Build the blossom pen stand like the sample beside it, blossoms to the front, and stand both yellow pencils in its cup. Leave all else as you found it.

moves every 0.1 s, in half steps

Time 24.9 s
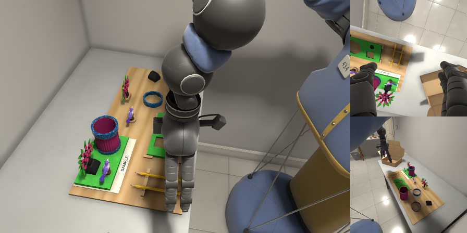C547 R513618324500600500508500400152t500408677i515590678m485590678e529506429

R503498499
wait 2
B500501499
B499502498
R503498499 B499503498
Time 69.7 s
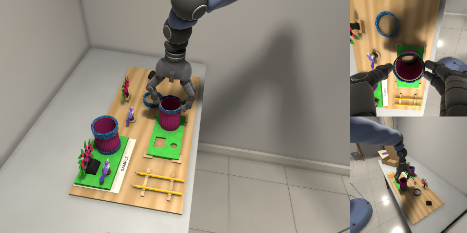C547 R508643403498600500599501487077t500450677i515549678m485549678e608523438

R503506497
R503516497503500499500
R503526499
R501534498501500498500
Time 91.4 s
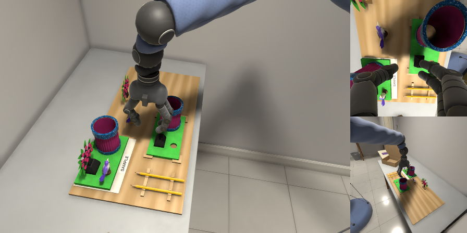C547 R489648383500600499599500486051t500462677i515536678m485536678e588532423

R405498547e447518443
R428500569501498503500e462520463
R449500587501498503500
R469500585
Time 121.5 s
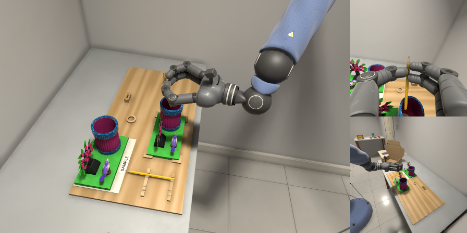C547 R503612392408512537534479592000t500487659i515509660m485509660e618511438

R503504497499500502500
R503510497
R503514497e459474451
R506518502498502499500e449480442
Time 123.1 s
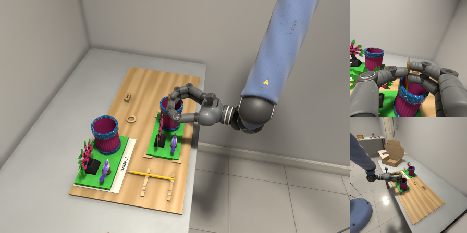C547 R508637396408512538535480592000t500487659i515509660m485509660e591524422

R508518496
R504508495
R502500494
hold
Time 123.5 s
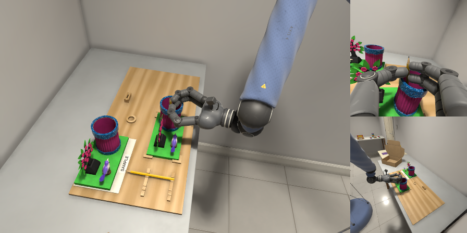C547 R509640397408512537535480592000t500487659i515509660m485509660e590527423

hold
Rt500501499i500498499m500499500
R504496495t500501500i500499500m500499500
Rt500499500i500502500m500501500
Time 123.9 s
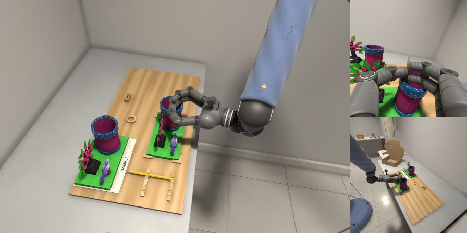C547 R509639397408512537535480592000t500487659i515509660m485509660e590526423

R504494495t500497500i500503500m500503500e494502494
R508482488t500495500i500504500m500505500
R512470481t500491500i500510500m500510500
R512464475499500496500t500494500
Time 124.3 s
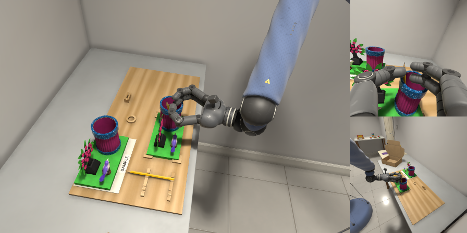C547 R510636395408512538535480592010t500482659i515514660m485515660e596529430

R508464467497500491500
R498470461495500484500t500499500e489410442
R491480463493500477500e475352389
R487478460496500473500e494364408
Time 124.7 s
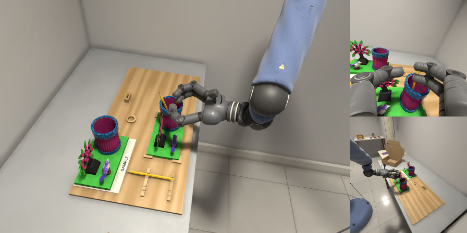C547 R509631390410524537533480592019t500478659i515520660m485520660e598516424

R489480461495500471500e526424472
R480478450489500463500e543472524
R465472426483500455500e537512548
R456470408477496455500e525540552
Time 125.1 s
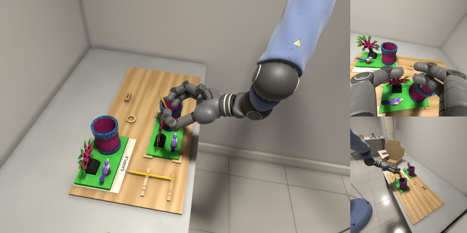C547 R505627378420549535528479594020t500478659i515520660m485520660e602507423

R453474399471492459500e511530531
R449496402471492459500
R447522410472494455500
R452554434475496446500
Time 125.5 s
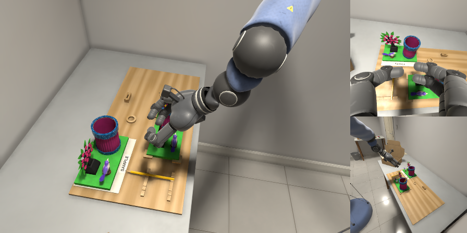C547 R494628357439577519519491598020t500478659i515520660m485520660e598512422

R458578461479496434500
R462588473480496433500
R466586476480498437500
R473578481485498447500e421564426
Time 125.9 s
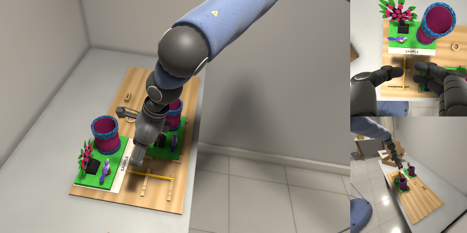C547 R487646351481598505514498599020t500478659i515520660m485520660e582525411

R482568484491498463500
R491552489496500480500
R499534496
R501518498500500500500
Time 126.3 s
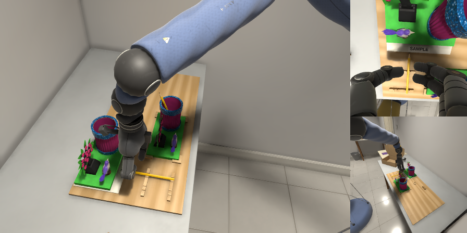C547 R484658348500600500514500599020t500478659i515520660m485520660e573533402

R501510498
hold
hold
hold
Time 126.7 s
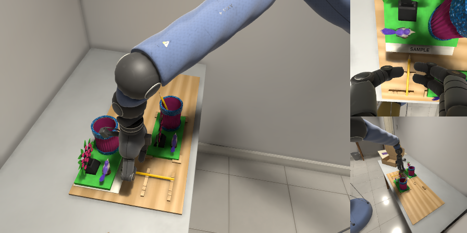C547 R484660348499600500513500599020t500478659i515520660m485520660e572535402

hold
hold
R501498498
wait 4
R502498501
hold
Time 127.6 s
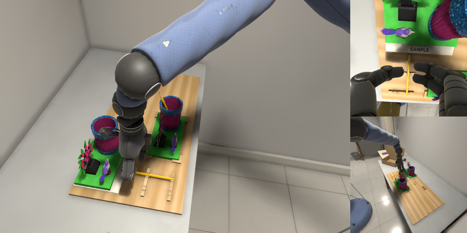C547 R484660348499600500514500599020t500478659i515520660m485520660e572535402

hold
hold
R501514496
R503530499
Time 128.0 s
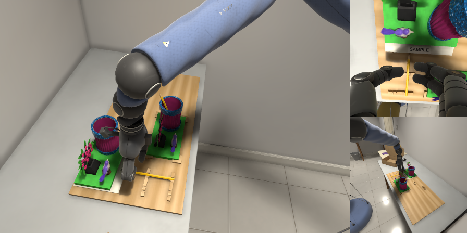C547 R484661348499600500514500599020t500478659i515520660m485520660e572535402

R503538499501500498500
R501538498
R501534496
R503524499
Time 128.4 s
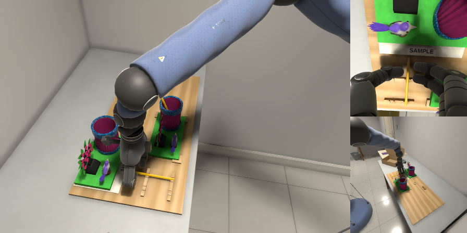C547 R484670349501600500514500599020t500478659i515520660m485520660e570541402

R503510499
hold
R501498496
hold
hold
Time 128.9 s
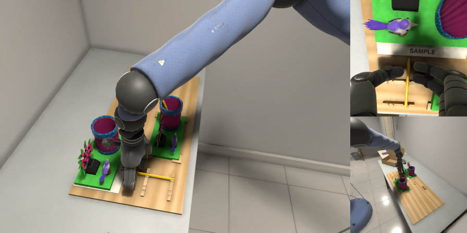C547 R484671348500600500514500599020t500478659i515520660m485520660e570542402

hold
Rt500506500i500495500m500495500
hold
Rt500505500i500495500m500495500
Rt500504500i500495500m500495500
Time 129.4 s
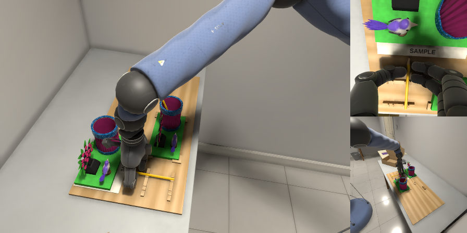C547 R484671348500600500514500599009t500484659i515515660m485515660e570542402

Ri500495500m500495500
Rt500503500i500495500m500495500
Rt500504500i500495500m500495500
Rt500504500i500495500m500495500
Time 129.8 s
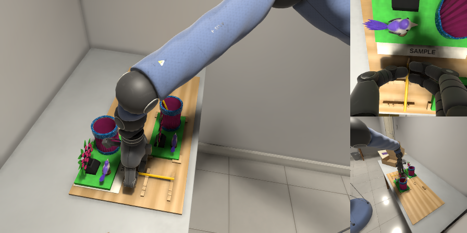C547 R484671349500600500514500599000t500488659i515510661m485510661e570542402

Rt500500499i500499499m500499499
Rt500501498i500498498m500499499
R500488500t500502497m500499498
R502472501502502501500t500503498i500498499m500498499
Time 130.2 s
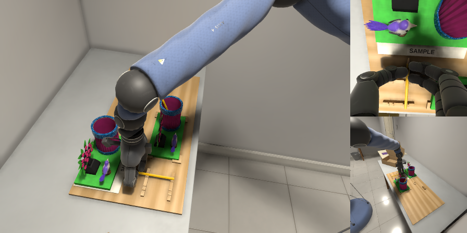C547 R484670349500600500514500599000t500487658i515509660m485509660e570541402

R501454503504502501500
R500440506509500505500
R498424512520500510500
R498410520535502515500
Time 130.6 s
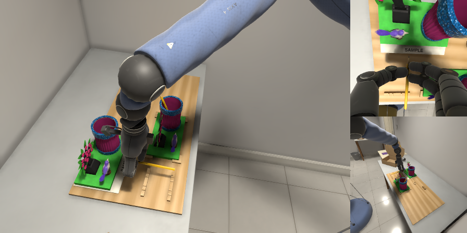C547 R484657352494599510515491598000t500487659i515509660m485509660e572532401

R498400525548502522500
R503394530555502526500
R513394540549500530500e517406440
R525398552538498537500e542408482
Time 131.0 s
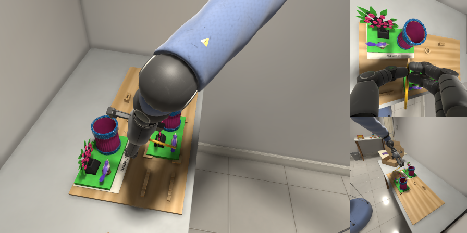C547 R485634361475586544521461590000t500487659i515509660m485509660e575511388

R541408563529494547500
R554420568527490559500
R562426570526488565500
R562430568525488567500
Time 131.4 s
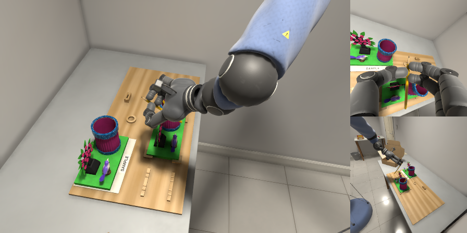C547 R496616376439558554533457584000t500487659i515509660m485509660e590495395

R554446568517488564500e528466503
R542470566508484559500e518486510
R534486563501480555500e509516537
R523502552494478551500e510552575
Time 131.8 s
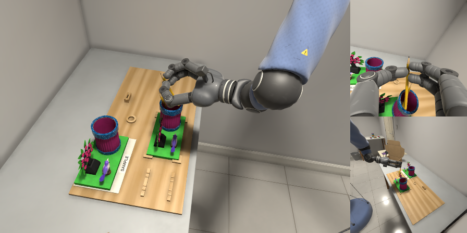C547 R504609390415524546539469587000t500487659i515509660m485509660e596491400

R515510538490480543500e518558588
R510512526492488531500e517536558
R508504515498494518500e507510519
Re490496484
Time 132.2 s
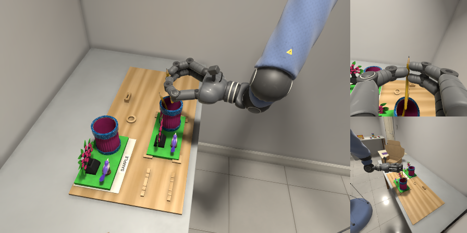C547 R505611396408508538536480591000t500487659i515509660m485509660e600499414

R502498492
R501498490499500502500
R502498494499500502500e485494476
hold
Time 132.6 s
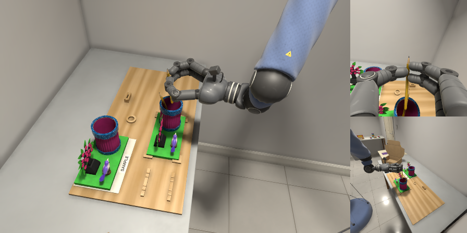C547 R505611396408508538536481591000t500487659i515509660m485509660e599500413

hold
hold
hold
hold
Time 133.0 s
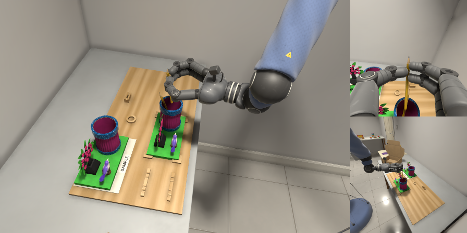C547 R505611396408508538536481591000t500487659i515509660m485509660e599499412

R502498492
R503498490
R503500490
hold
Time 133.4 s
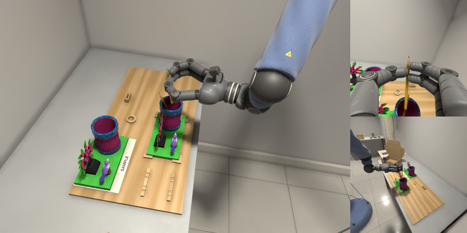C547 R505611395408508538536481591000t500487659i515509660m485509660e599501415

hold
hold
R504508495e470498463
R504518501e445510443
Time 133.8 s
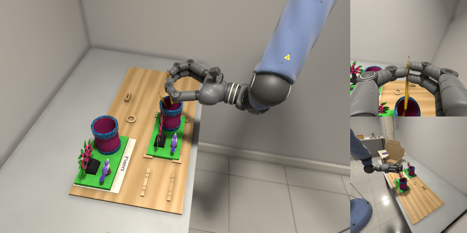C547 R506613396408508538536481591000t500487659i515509660m485509660e598501413

R502524501499498502500e432538445
R503540503e443566488
R505560510e475586545
R509574518499500502500e504596581
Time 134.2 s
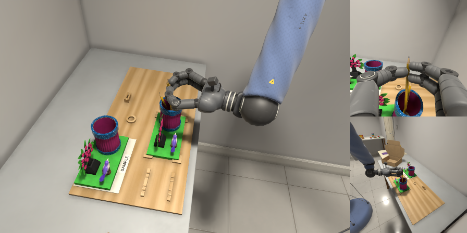C547 R506623397407508536535482592000t500487659i515509660m485509660e588512410

R516576516e506582567
R515566505e494562532
R511552497e482544503
R510538495e478528489
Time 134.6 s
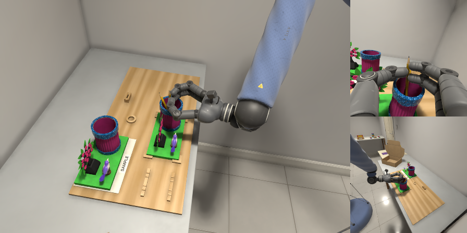C547 R508636400407507537535482592000t500487659i515509660m485509660e591528424

R508526496e480516485
R507516498e482506484
Re485498482
R502498494
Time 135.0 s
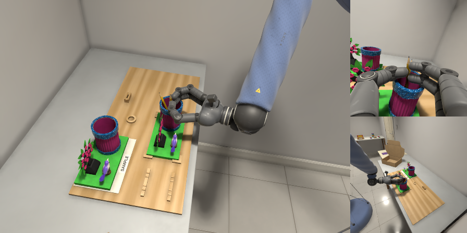C547 R509640400407507536535482592000t500487659i515509660m485509660e589532424

hold
hold
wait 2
R501496498
hold
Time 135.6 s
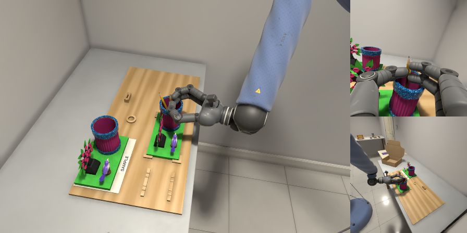C547 R508640400407507536534482592000t500487659i515509660m485509660e589531423

Rt500502500
hold
hold
R503496497t500501499
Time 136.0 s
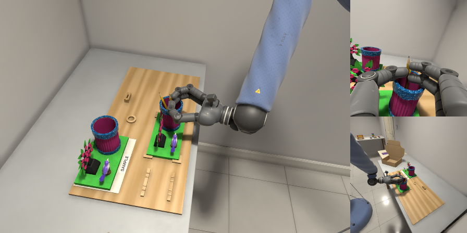C547 R508639400407507536534482592000t500488659i515509660m485509660e589531423

Rt500500499i500499500m500499500
R504496495t500499500i500501500m500501500
R506494494t500497500i500503500m500503500
R512482489t500496500i500505500m500505500
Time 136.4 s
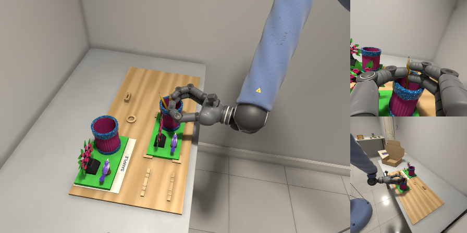C547 R509639400407507536535482592001t500486659i515510660m485510660e590531424

R518466485t500492500i500510500m500510500
R524454483t500485501i500516500m500516500
R527442481500500500500t500480503i500520503m500520503
R533426483t500481510i500525515m500525515
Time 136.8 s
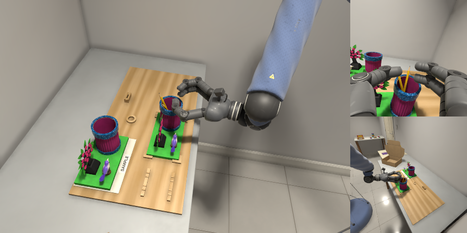C547 R513630398407508537535482592033t500471660i515526661m485526661e600530434

R536410484t500484515i500516514m500516514
R536406484t500490511e571454533
R532414485i500504504m500504504e569464533
R523438486i500503502m500503502e548476522
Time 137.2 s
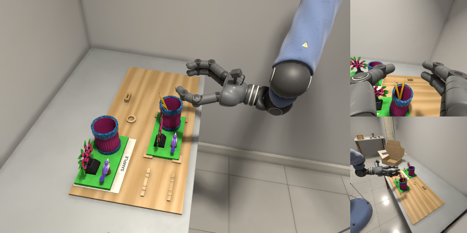C547 R520611396407508537535482592067t500454675i515543676m485543676e619524445

R516460488e527480509
R508480488t500499500
hold
R502496492
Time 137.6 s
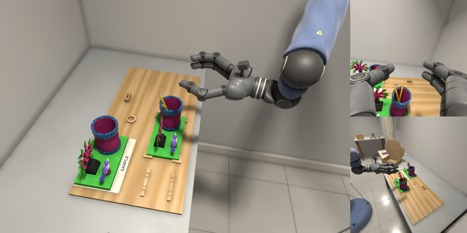C547 R522606395407508536534482592070t500453675i515545677m485545677e623522447

hold
hold
hold
hold
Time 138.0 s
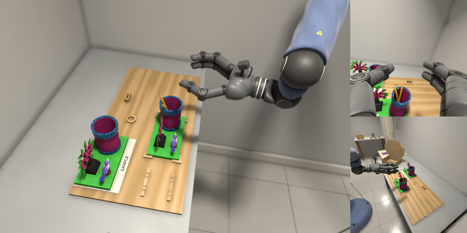C547 R522606396407508536534482592070t500453675i515545677m485545677e623522447

R503498490
hold
R502498492
hold
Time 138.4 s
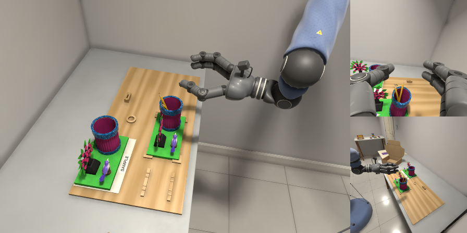C547 R522606395407507536535482592070t500453675i515545677m485545677e624523448

hold
hold
hold
hold
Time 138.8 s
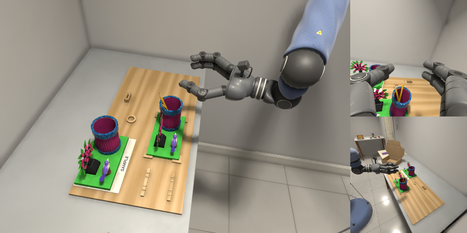C547 R522606395407507536534482592070t500453675i515545677m485545677e624523448

hold
hold
hold
hold
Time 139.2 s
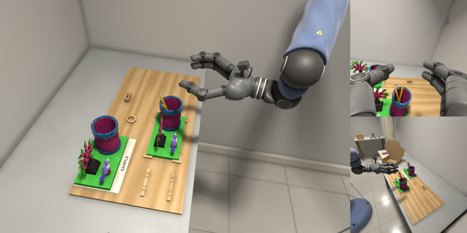C547 R522606395407507536534482592070t500453675i515545677m485545677e624523448

done
